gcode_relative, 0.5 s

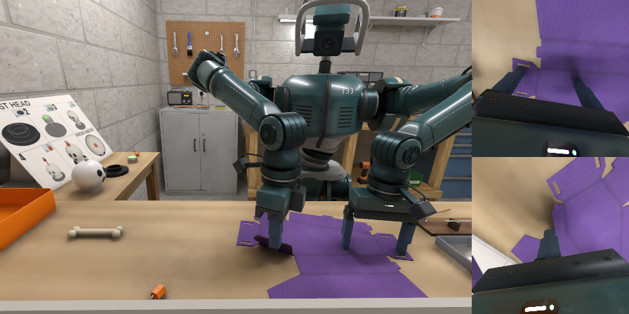R 547 -133 51, 2 1 -100, -97 26 -2, 0. L 472 70 14, 1 0 -100, 5 -100 0, 100. Base. Camera 938 -144 341, -94 -16 -31, -18 98 2

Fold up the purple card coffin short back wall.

T1 G91 G1 X-60.4 Y15.8 Z-15.9 A-0.1 B0.0 C-0.2 S0.8
T2 G91 G1 X0.0 Y0.0 Z0.0 A0.0 B0.0 C0.0 S100.0
